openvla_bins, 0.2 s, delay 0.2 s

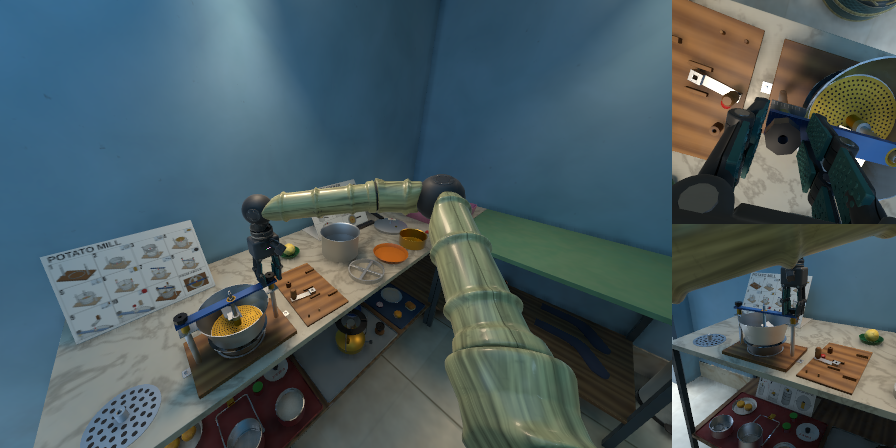R -217 167 727, 0 90 44, -76 28 -58, 40. Camera 675, 0 -90 -45

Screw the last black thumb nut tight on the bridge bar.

128 128 128 128 128 128 38
